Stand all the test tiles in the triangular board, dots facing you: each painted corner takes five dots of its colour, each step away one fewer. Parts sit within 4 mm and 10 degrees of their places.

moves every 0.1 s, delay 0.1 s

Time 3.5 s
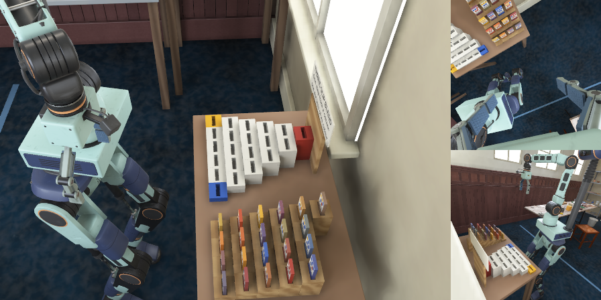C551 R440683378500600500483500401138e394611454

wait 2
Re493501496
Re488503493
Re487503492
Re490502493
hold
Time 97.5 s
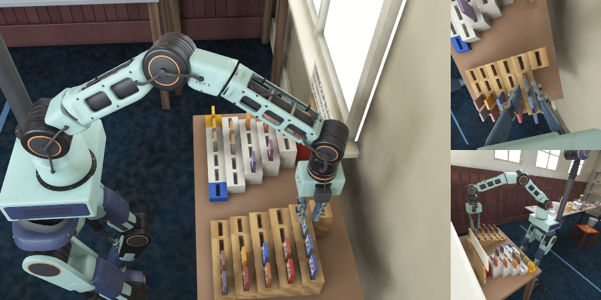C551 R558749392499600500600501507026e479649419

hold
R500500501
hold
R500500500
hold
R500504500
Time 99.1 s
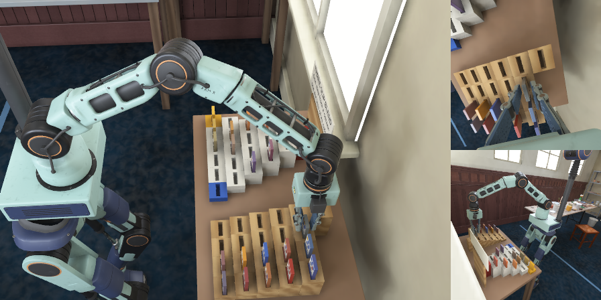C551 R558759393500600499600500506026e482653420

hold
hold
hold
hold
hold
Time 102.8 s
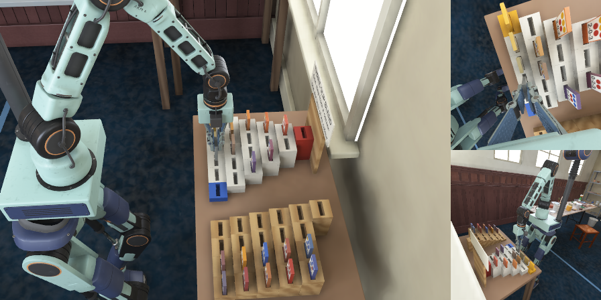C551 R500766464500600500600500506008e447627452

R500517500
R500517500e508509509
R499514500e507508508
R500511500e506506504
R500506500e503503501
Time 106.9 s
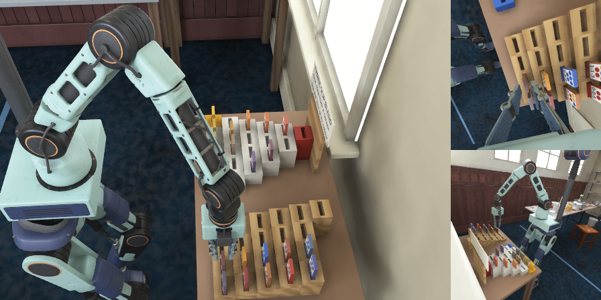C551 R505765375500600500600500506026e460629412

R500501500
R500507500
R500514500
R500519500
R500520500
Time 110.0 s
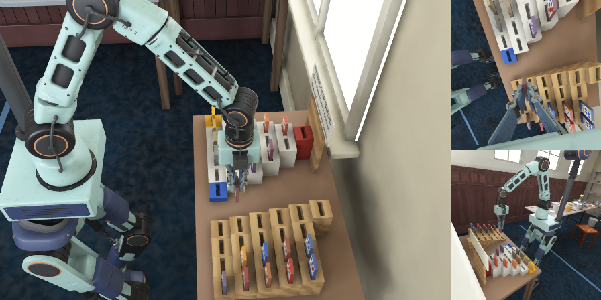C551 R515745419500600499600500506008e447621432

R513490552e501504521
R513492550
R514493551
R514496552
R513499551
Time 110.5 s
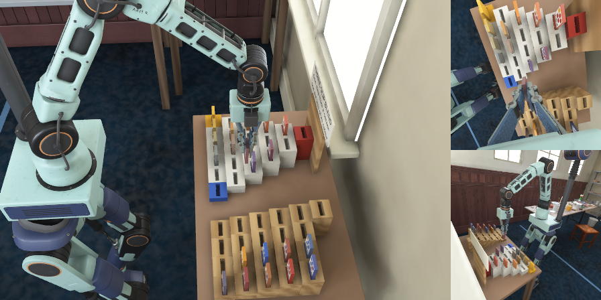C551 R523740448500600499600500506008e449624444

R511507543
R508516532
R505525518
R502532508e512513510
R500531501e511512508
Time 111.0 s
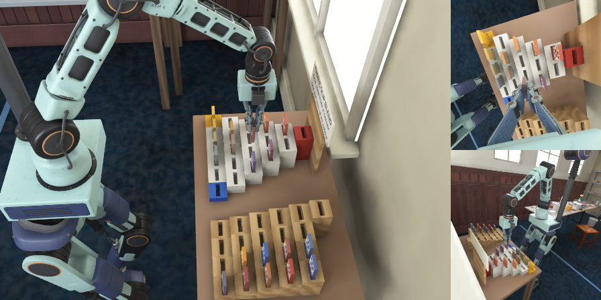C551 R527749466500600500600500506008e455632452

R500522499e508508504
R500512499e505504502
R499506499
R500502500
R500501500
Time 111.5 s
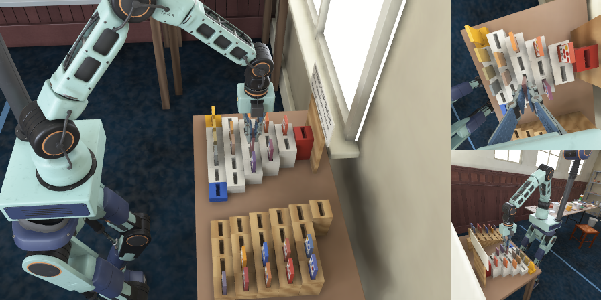C551 R527758466500600500600500506008e458634453

hold
hold
hold
R500506500
R500513500
R500518500
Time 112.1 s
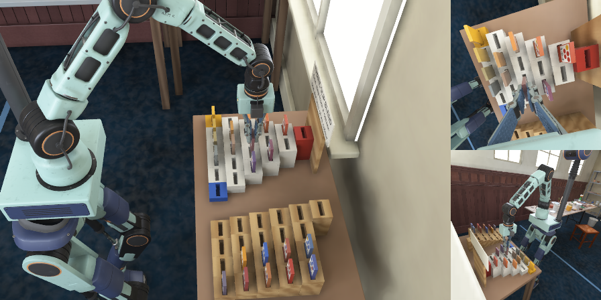C551 R527760466500600500600500506008e459636454

R500517500500500499500
R499515500
R500511500
R500506500
hold
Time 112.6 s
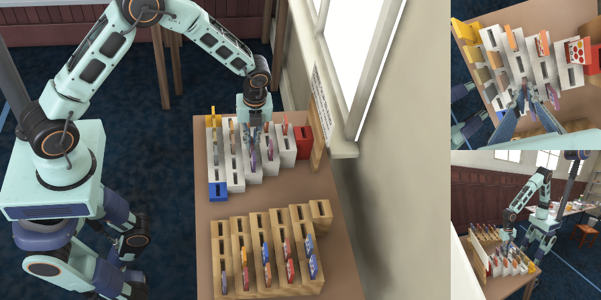C551 R527767466501600500600499506008e461638455

hold
R500500500
hold
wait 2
R500500500500500500518
hold
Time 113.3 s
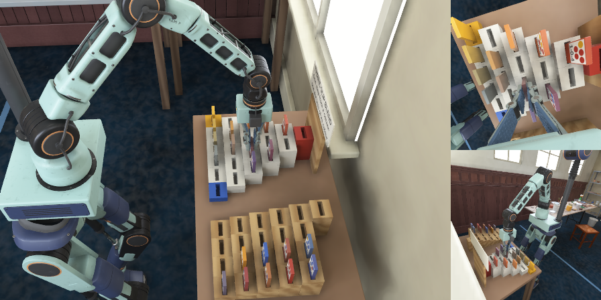C551 R527767466501600500600499506010e461638455

hold
hold
R501498500
R501492500
R500483499
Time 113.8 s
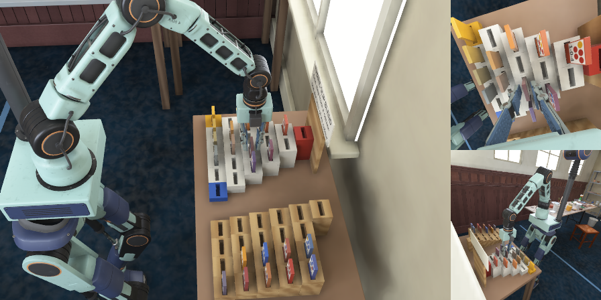C551 R527766466501600500600499506026e461638454

R499474497
R498472489
R497478473
R496485458
R495491450
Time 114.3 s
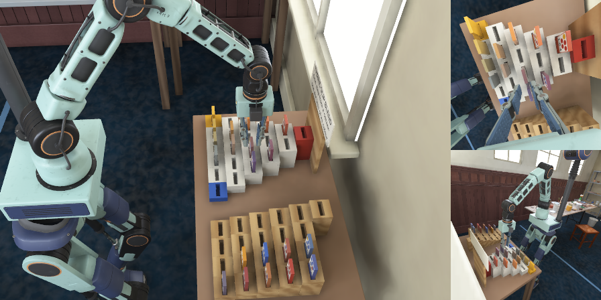C551 R526754455501600500600499506026e455630447

R494494447e497491478
R494496446e498493479
R494497445e499494479
R494498445
R494498446
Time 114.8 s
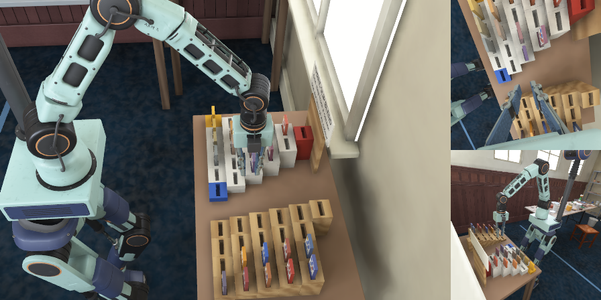C551 R523751422501600500600499506026e455626434

R495499446
R494500446
R494502446
R494503446
R495505447e509507480
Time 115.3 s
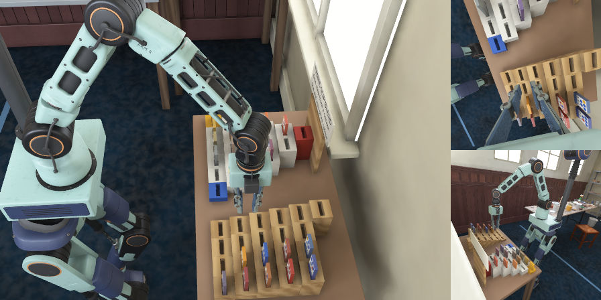C551 R520752392500600500600500506026e457626421

R495509450e511509481
R496514459
R497516472
R499516486
R500513496
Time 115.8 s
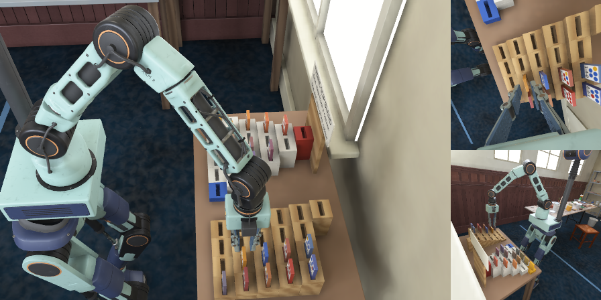C551 R518759376500600500600500506026e463631412

R500508500
R500503500500500500500
hold
hold
R500507501
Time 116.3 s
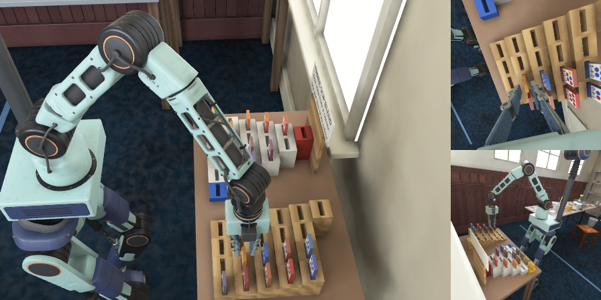C551 R518761376500600500600500506026e464632412

R500514501
R500520500
R500521500
R500515500499500500500
R500509500
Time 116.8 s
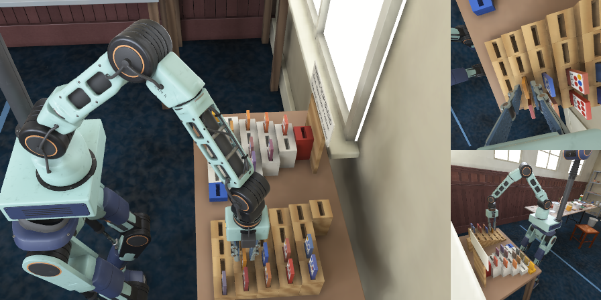C551 R518770376500600500600500506026e468636410

hold
hold
R500500500500500500474
hold
hold
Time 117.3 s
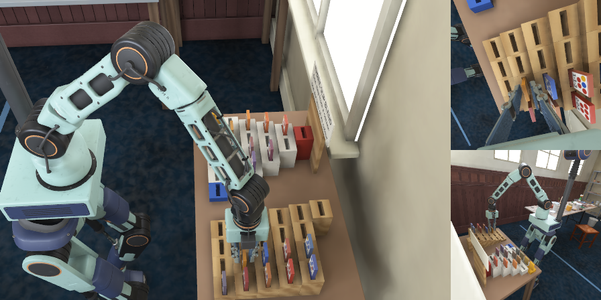C551 R518771376500600499600500506015e469637410

hold
hold
hold
R500499500
R500493500
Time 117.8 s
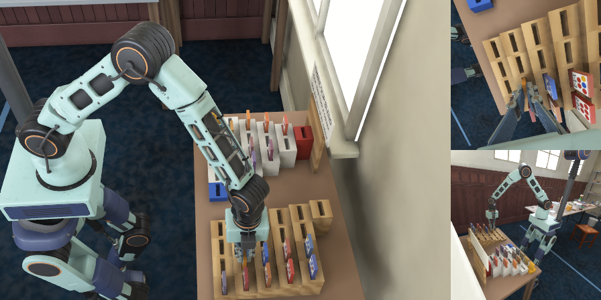C551 R518771376500600499600500506008e469637410

R500485500
R499473500
R499465501e484484510
R499465511
R500471524
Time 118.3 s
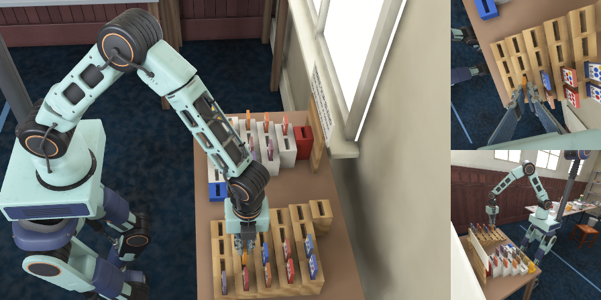C551 R518757378501600500600499506008e461629414

R499479537
R498484546
R497487551
R497489553
R498491552501499501500
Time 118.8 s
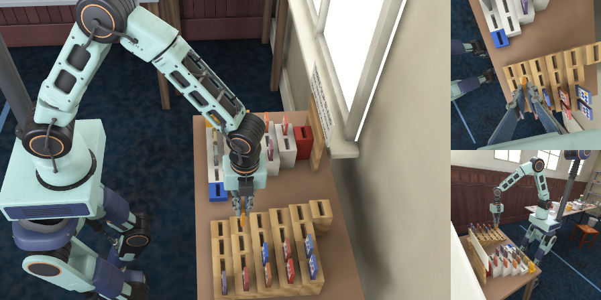C551 R517748403500600499600500506008e451622425

R498492553e489495520
R498492552e489496520
R498493553
R498494552
R498494553
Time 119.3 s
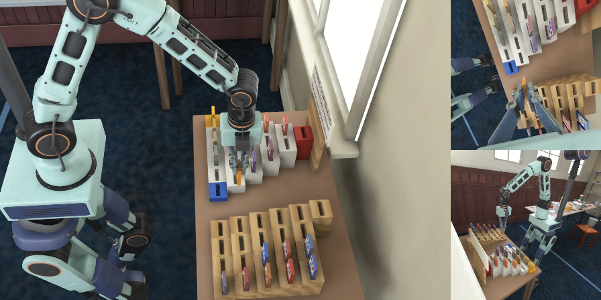C551 R515743435500600499600500507008e445620435

R497494552
R497494552
R498495553
R498496553
R498497553e499506522
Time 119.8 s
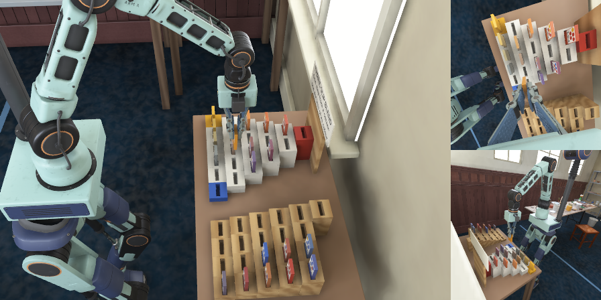C551 R514741461500600499600500507008e443621444

R498498553
R498500553
R498502551
R498506550501500500500
R498511548
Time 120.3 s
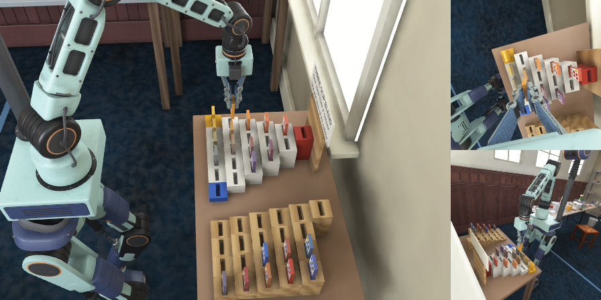C551 R512741489500600499600500507008e444627456

R499521535
R500529519
R500534508
R500533502e508513511
R499526500
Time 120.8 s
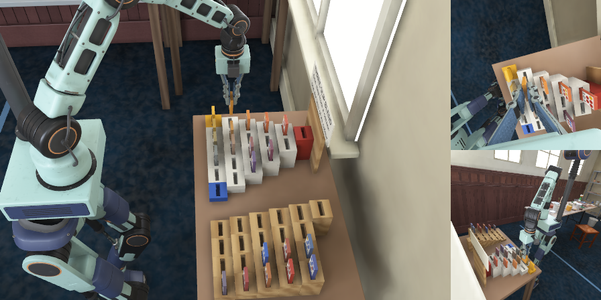C551 R511757500499600500600501507008e449635465

R499517500
R500508499
R500504499
hold
hold
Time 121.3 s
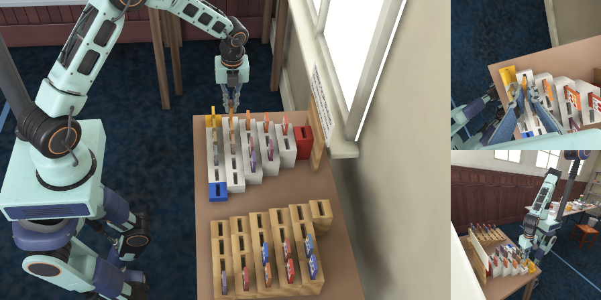C551 R511762500500600500600500507008e451637467

hold
R500507500500500499500
R500514500500500498500
R500517501
R500517501
R500515500
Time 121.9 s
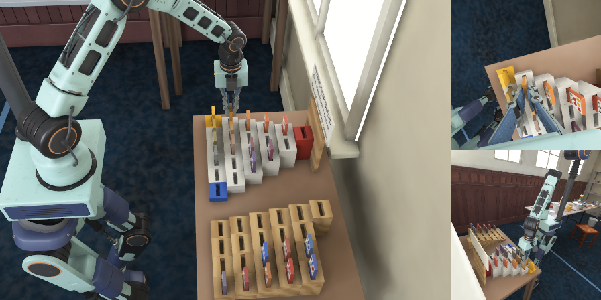C551 R511768500502600500600498507008e452640469

R500511499
R500506499
hold
hold
R500500500
hold
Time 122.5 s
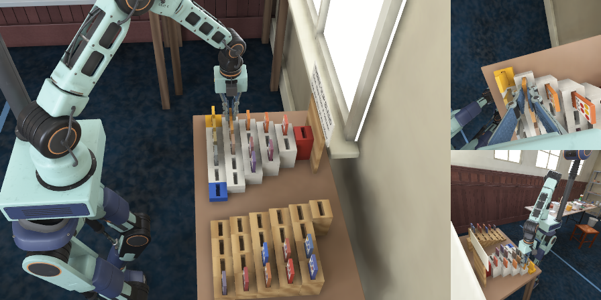C551 R511771500502600500600498507008e453641469

hold
hold
R500500500500500500518
hold
hold
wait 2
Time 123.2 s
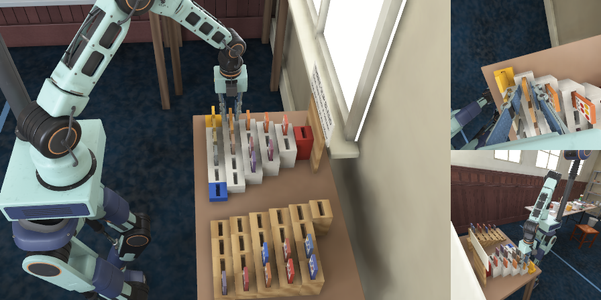C551 R511771500502600500600498507026e453641469

hold
R500498500
R500492500
R500484499
R500475497
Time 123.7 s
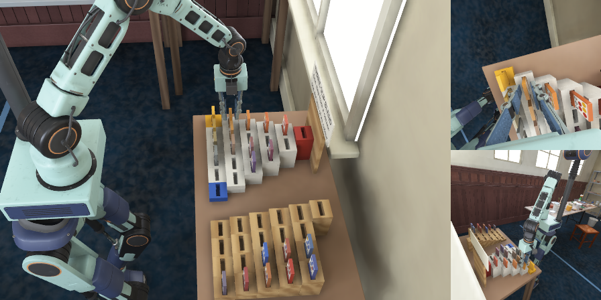C551 R511768500502600500600498507026e452639468

R502472490
R504475474
R507483459
R508488450
R508491449
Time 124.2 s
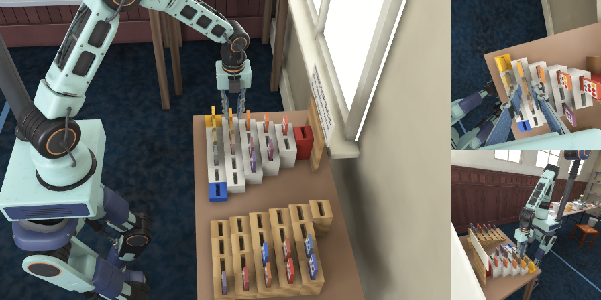C551 R514756481502600500600498507026e450631457

R508492447e501490479
R508493446
R508494447
R508495446
R508495446
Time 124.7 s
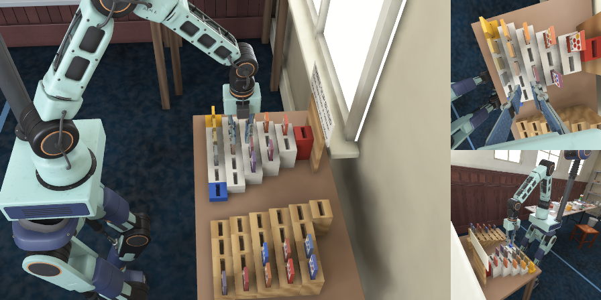C551 R519753455501600501600498507026e451626444

R508495447499500501500
R508496447
R509496447
R509496448e506502483
R509496446e507503483
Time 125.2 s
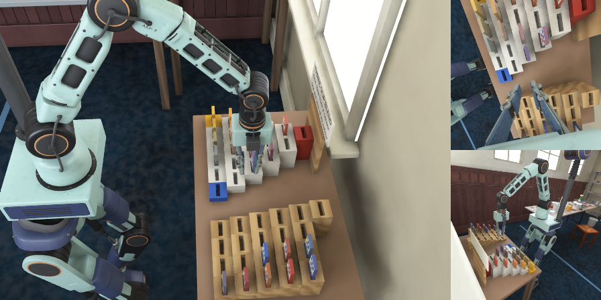C551 R524750425500600500600500507026e455625432

R509497446e509504481
R508498446e510505479
R508500446e511507478
R509501447e512509478
R508503447e514511478
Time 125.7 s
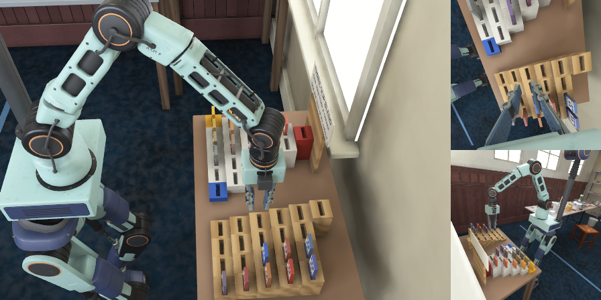C551 R529749396500600500600500507026e461629421

R508505451500500500500
R506510459
R505514471
R503515486
R501513496
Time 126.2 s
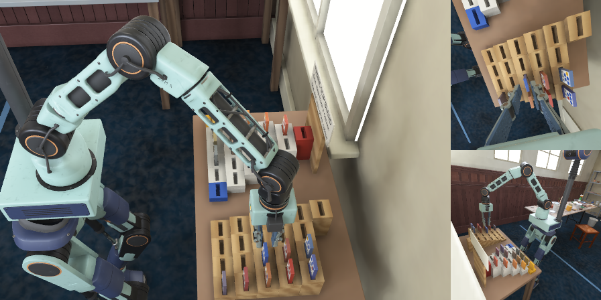C551 R532756377500600501600500507026e468635411

R500507500
R500502501
R500501501
hold
hold
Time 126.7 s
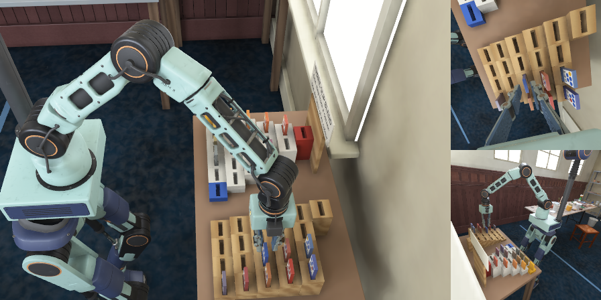C551 R532757377500600500600500507026e468636411

hold
R500507500
R500514500
R499520500499500500500
R500520499
R500515500
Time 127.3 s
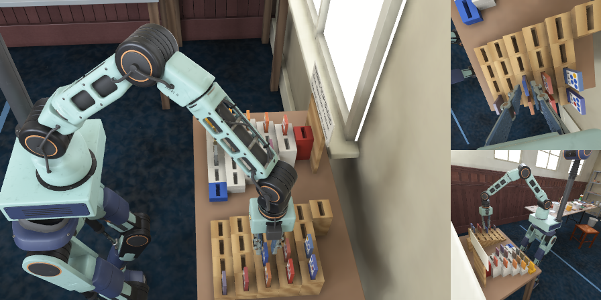C551 R532764377500600499600500507026e471639410

R500509500
hold
hold
R500500500500500500474
hold
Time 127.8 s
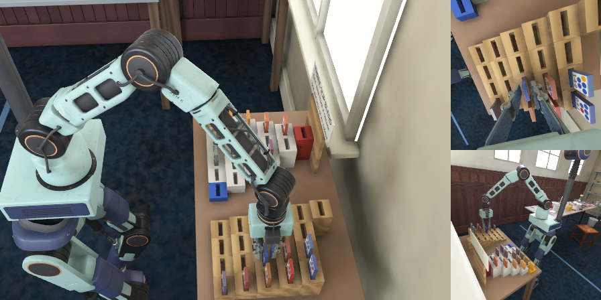C551 R532767377500600499600500507023e472640410

hold
hold
hold
hold
R500499500
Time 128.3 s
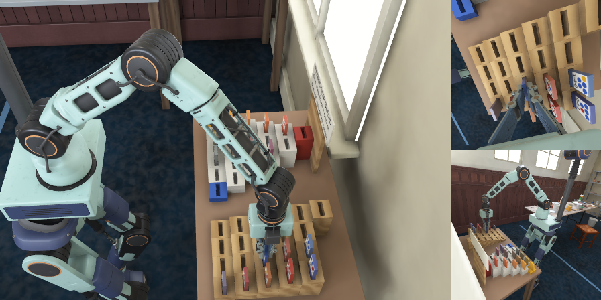C551 R532767377500600499600500507008e472640410

R500494500
R500486500
R500474500
R499466501e487486508
R495469510
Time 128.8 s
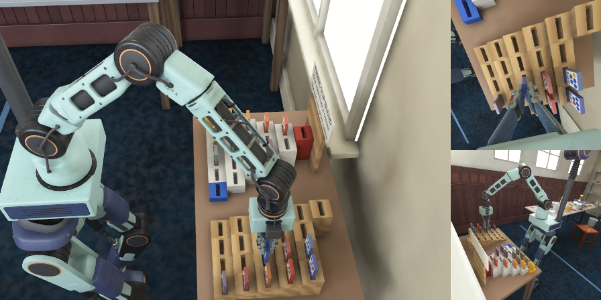C551 R532757377500600499600500507008e468636412

R490478520
R484487532
R479493542
R478499546
R477502547501500501500
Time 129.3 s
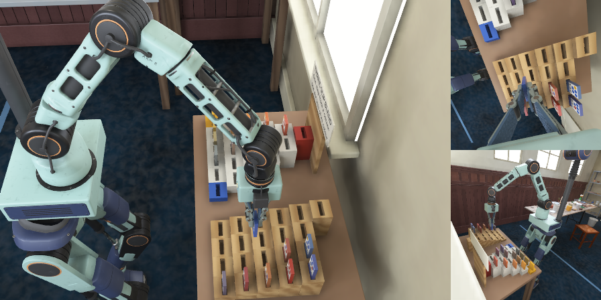C551 R522750395501600499600499507008e457626421

R477504547
R477505546
R477507546
R477508546e487494519
R478510544
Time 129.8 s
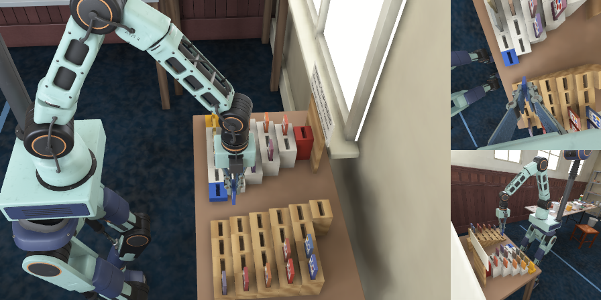C551 R510753420500600499600500507008e448621430

R479514542
R484518533
R489521523
R494519511
R498514504
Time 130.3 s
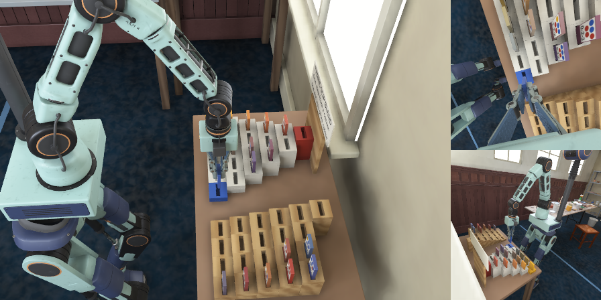C551 R502763436500600499600500507008e449623437

R500507500
R500503499
R500501500
hold
hold
hold
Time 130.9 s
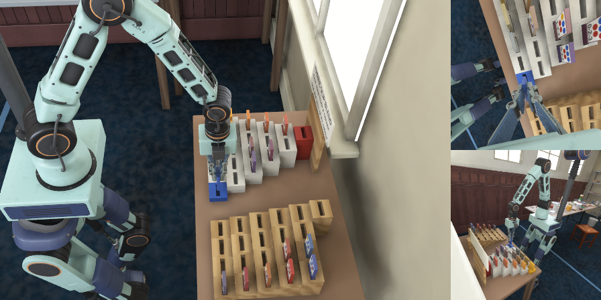C551 R502765436500600500600500507008e450624437

R500507500
R500514500
R500517500
R499517500
R499515500
